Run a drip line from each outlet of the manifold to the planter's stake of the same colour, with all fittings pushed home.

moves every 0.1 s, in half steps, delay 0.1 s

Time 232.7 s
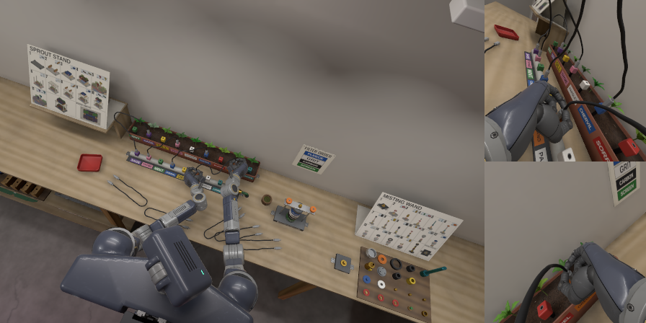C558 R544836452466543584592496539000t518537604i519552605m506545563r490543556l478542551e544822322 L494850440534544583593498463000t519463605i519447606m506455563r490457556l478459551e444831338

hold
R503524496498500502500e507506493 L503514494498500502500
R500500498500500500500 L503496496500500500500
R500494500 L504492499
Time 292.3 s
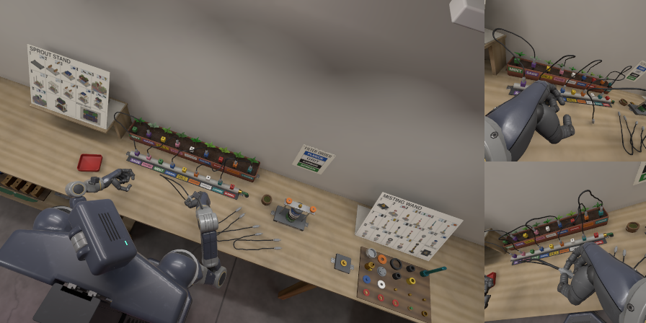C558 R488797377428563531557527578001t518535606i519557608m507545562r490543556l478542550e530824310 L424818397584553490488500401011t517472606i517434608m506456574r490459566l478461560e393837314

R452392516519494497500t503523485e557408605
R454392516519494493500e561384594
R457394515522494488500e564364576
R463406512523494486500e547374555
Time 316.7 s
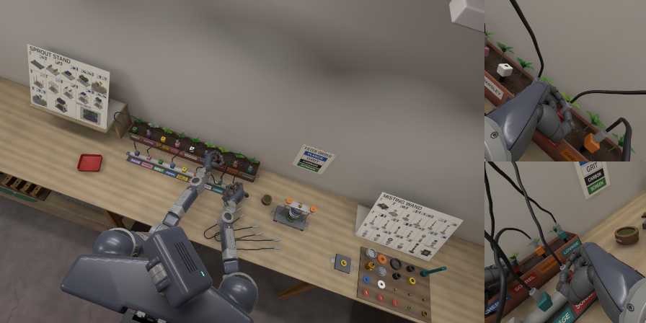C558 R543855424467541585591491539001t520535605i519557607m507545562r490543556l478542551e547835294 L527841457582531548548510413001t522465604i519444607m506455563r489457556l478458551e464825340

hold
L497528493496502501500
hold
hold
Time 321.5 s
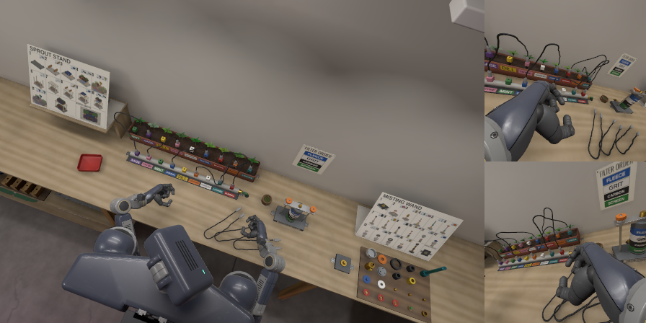C558 R554818356424553539546500589012t517528606i517566608m507544574r490540566l478540559e559829247 L472818381584553490488501401012t517472606i517433608m506457574r490460566l479461559e443837300

L498500498
hold
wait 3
B500504500
B500515500
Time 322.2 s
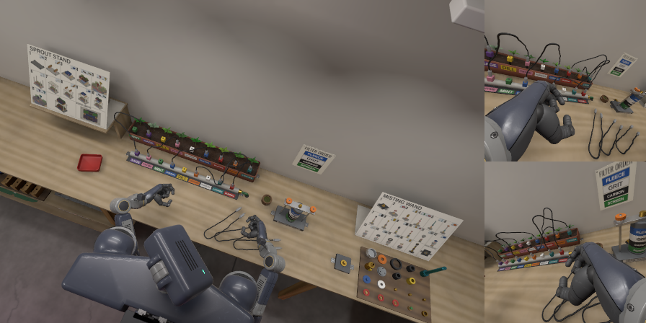C558 R555818356424553539546500589012t517528606i517566608m507544574r490540566l478540559e559829247 L472818381584553490488500401012t517472606i517433608m506457574r490460566l479461559e443837300

B501531501
R490498500 B501544502
B501552502
B502554502
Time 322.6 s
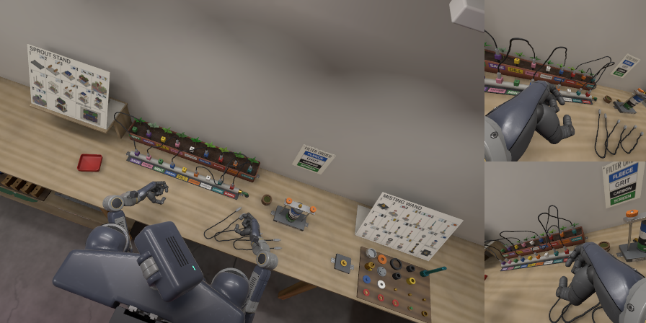C558 R541819361424553539546500589012t517528606i517566608m507544574r490540566l478540559e542829253 L458818386584553490488500401012t517472606i517433608m506457574r490460566l479461559e425837306

B502551502
B501541501
B500527501
B500511501
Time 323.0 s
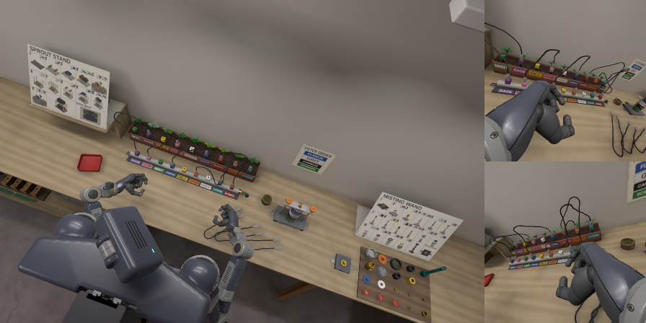C558 R519818368424553538545500589012t517528606i517566608m507544574r490540566l478540559e524829259 L436818393585552490489500401012t517472606i517433608m506457574r490460566l479461559e408837312

hold
hold
hold
hold
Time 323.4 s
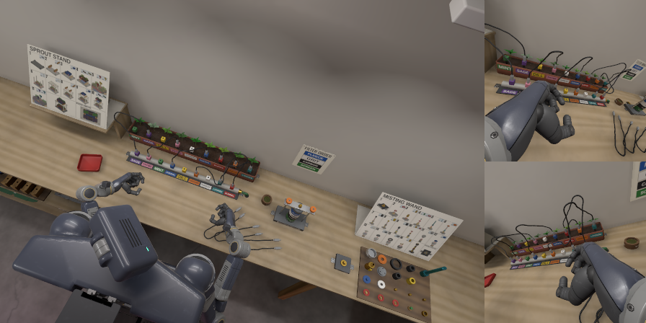C558 R520819368424553538545500589012t517528606i517566608m507544574r490540566l478540559e524829259 L437818393584553491489500401012t517472606i517433608m506457574r490460566l479461559e408837311

hold
hold
hold
hold
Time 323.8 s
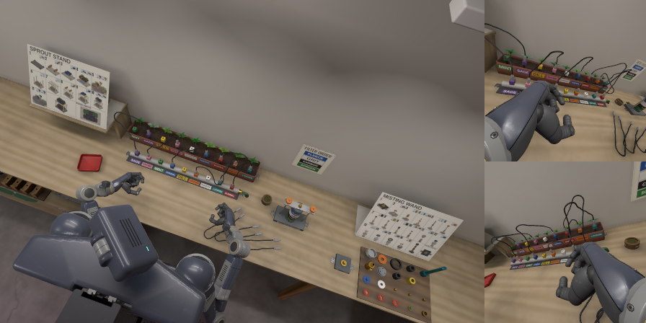C558 R519818368424553538545500589012t517528606i517566608m507544574r490540566l478540559e524829259 L436818393584553491489500401012t517472606i517433608m506457574r490460566l479461559e407837312

R500498498501498496500t499492500i499507499 L502498498506504503500
R500496498502496488500t498485504i498516504 L504498499513510506500
R506496499504494478500t498483512i498518515 L514498500523520510500
R512498500503492470500t499485514i499512513 L524500500532528514500
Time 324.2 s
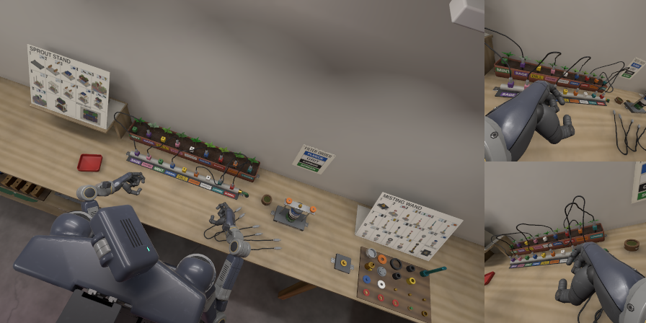C558 R519818368426555538544498590024t516520607i516574609m507544574r490540566l478540559e525829260 L437818393583555490485504401012t517472606i517433608m506457574r490460566l479461559e407837312

R520504502504488464500i500507508 L539506499538532517500
R528510501505486460500t500496504i500503502 L553514497538532517500
R536518500505488460500 L565520497536532516500
R543524499505488460500 L572524496535530518500
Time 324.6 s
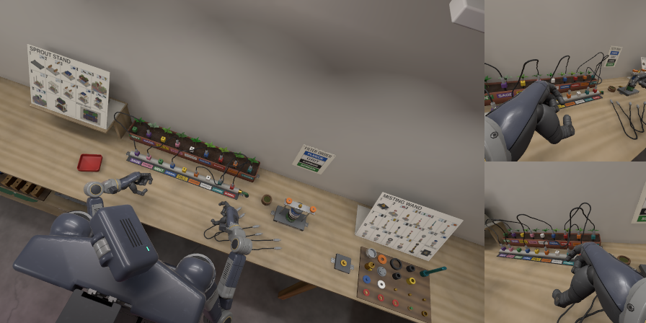C558 R524820368440572534534485593046t515505621i515588623m507544574r490540566l478540559e532827261 L445820393573567488461526412012t517472606i517433608m506457574r490460566l479461559e405838315

R547528500505488462500 L578528495533528518500
R549530500505488462500 L585530493533528518500
R550530503505488462500 L591532490531528518500
R553532501504488464500 L595534488531526518500
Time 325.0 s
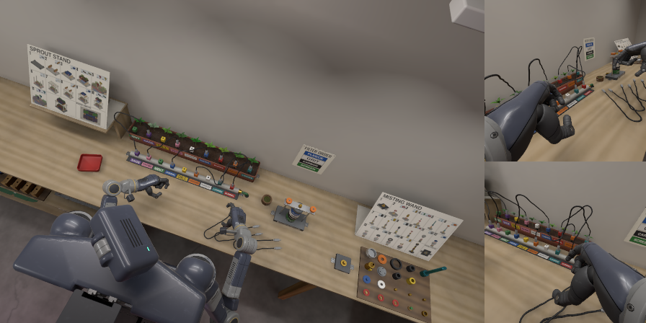C558 R535827369460586531518474595046t515505622i515589623m507544574r490540566l478540559e538824259 L462827392560580492438540432012t517472606i517433608m506457574r490460566l479461559e403838316

R553532501502488466500 L598536487531526518500
R551532501502490466500 L598534485529524517500
R549534498504490464500 L594532484527522517500
R549534498504488464500 L593532482527522517500
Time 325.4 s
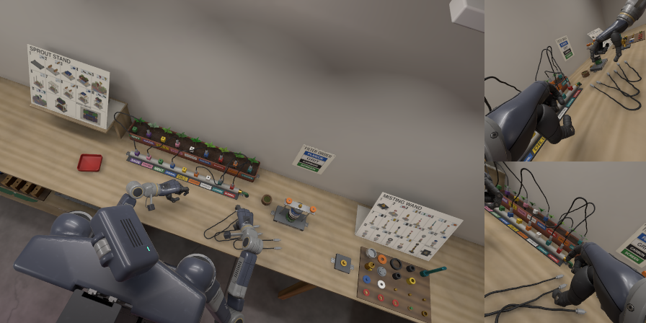C558 R548834369482593530502469595046t515505622i515589623m507544574r490540566l478540559e542821258 L484835390547588500420542457012t517472606i517433608m506457574r490460566l479461559e400837324

R549532500502488464500 L595532480529522517500e504488570
R549534500502490464500 L597534479529520517500e513482575
R545534500503490462500 L598534477529520517500
R543532497503488462500 L596532474529522517500
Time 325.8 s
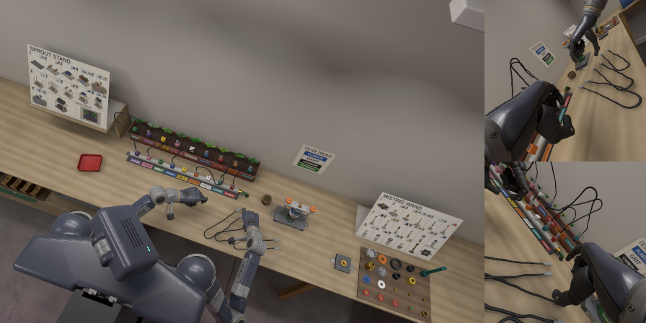C558 R562843370508594532483470594046t515505622i515589623m507544574r490540566l478540559e543819257 L507844386534593515408536483012t517472606i517433608m506457574r490460566l479461559e404833343

R539532497503488460500 L592532474531522518500
R535532498503488460500 L588534473533522518500
R527532499503488460500 L582534472537522519500
R521532498503488460500 L574534472537522519500
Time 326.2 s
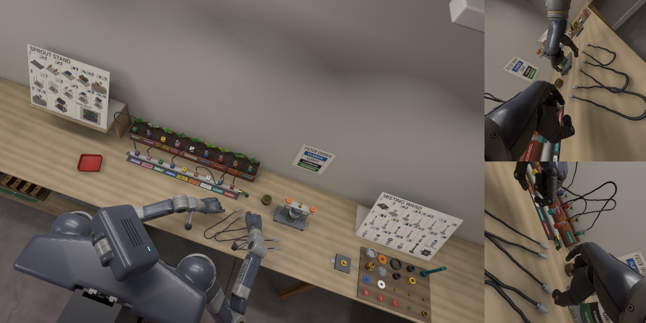C558 R572851370532588536466476591046t515505622i515589623m507544574r490540566l478540559e543819255 L527852381524591533403523508012t517472606i517433608m506457574r490460566l479461559e417826356

R514528498503490462500 L559534476538524517500
R509524497504490466500 L544532481538522517500
R502516498503492474500 L524526488530516513500
R500508498501496484500 L512516492519510507500
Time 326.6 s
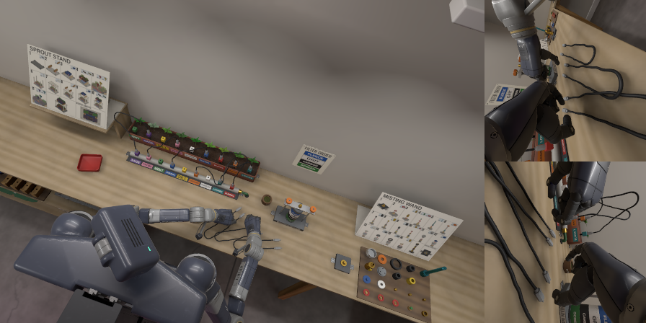C558 R576856370550577540454484587046t515505622i515589623m507544574r490540566l478540559e541819253 L539859377519583552404506527012t517472606i517433608m506457574r490460566l479461559e427822358

hold
R498500500500500498500 L498500500502502500500
hold
hold
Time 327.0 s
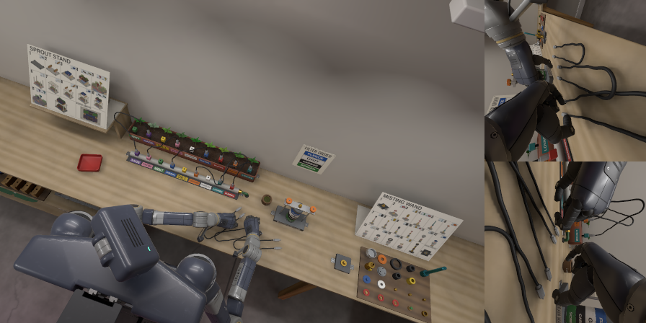C558 R576857370555572542452487587046t515505622i515589623m507544574r490540566l478540559e540819253 L541861377519579559405499532012t517472606i517433608m506457574r490460566l479461559e429821358

hold
hold
hold
R496496499
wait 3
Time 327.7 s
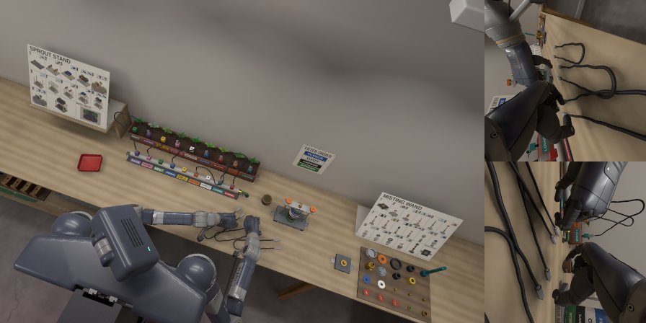C558 R576857370555572542452487587046t515505622i515589623m507544574r490540566l478540559e540819253 L541861377519579558405500532012t517472606i517433608m506457574r490460566l479461559e429821358

R487510516
R476522530
R479528527
R485526518
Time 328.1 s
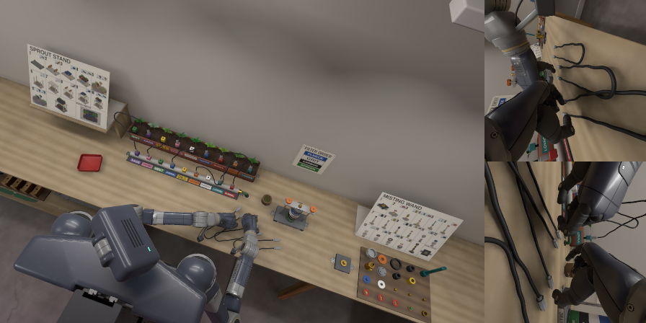C558 R573861375555573542452487587046t515505622i515589623m507544574r490540566l478540559e538823258 L541861377519579558405500532012t517472606i517433608m506457574r490460566l479461559e429821358

R490524510
R494520511
R493512527
R489502541t499500501
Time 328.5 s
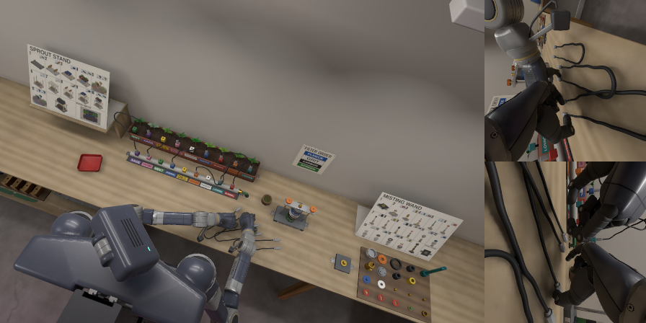C558 R572866379555572542452487587046t513505622i515589623m507544574r490540566l478540559e537825262 L541861376519579558405500532012t517472606i517433608m506457574r490460566l479461559e429821358

R487494540 L498500500
R491486529t502502498i500496494
R496474510t502508492i501488485
R499466494500500498500t502511485i501489486
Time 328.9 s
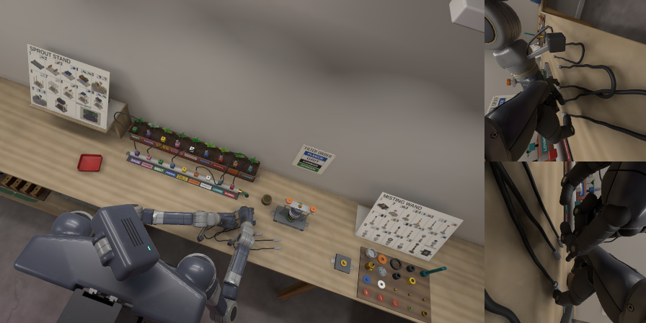C558 R570863385555573541452487587039t514508619i515581616m507544574r490540566l478540559e536828268 L541861377519579558405500532012t517472606i517433608m506457574r490460566l479461559e429821358

R504476489496500497500t502511487i501491492
R506490491494500497500t501509492i501491498
R507496495494500497500t501508498i501495500
R507498495494500497500t501509500i501495500
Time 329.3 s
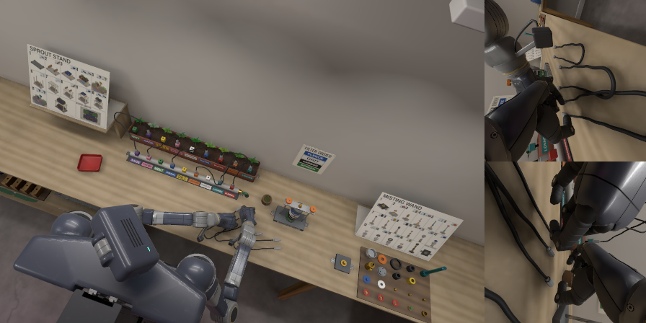C558 R571860383556573539451491587022t516520607i517570608m507544574r490540566l478540559e537827267 L541861376519579558405500532012t517472606i517433608m506457574r490460566l479461559e429821358

R505498493494500497500t500499499i500498499
R505498493495500495500t500504497i501492496m500500498r500501498l501500499
R507498493495500495500t500501500i500498500m499500500r500501500l501499500
R507498493494500497500
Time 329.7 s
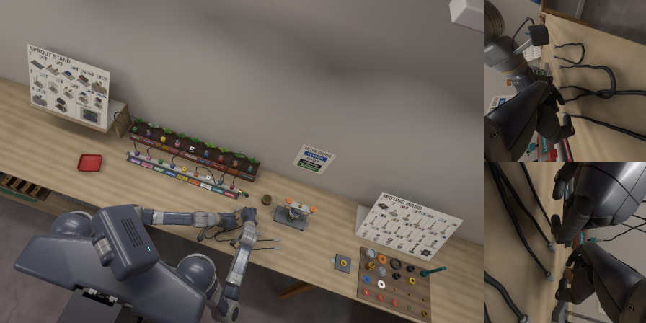C558 R573860382558573536451496587013t517526605i518564606m507544573r490541565l479540559e538827268 L541861376519579558405500532012t517472606i517433608m506457574r490460566l479461559e429821358

R505498495494500497500t501500500i500499501m500500501r500500501l500500501
R503498494496500497500t501509497i502491496m500500498r500500498l500501498
R501498496t500503499i500498499m501500500r500499500l500501500
R498498498498500500500t500499501i499504501m500500501l500500501
